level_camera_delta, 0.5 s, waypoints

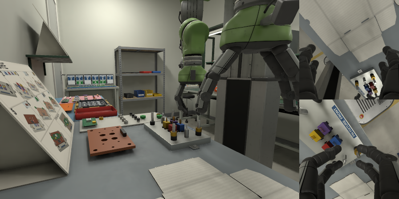R 143 125 551, 0 100 -1, 98 0 -21, 29, tips 18 -22 147, 18 23 146, -18 22 146, -18 -22 146. L 164 55 272, 0 100 0, -98 0 19, 126, tips 18 74 147, 18 -74 147, -18 -74 147, -18 74 147. Base. Camera 228, 0 16 99, 100 1 0

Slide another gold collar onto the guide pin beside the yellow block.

R448508608501587500501t500500500i500501500m500500500r500500500 L500500500 B500500500
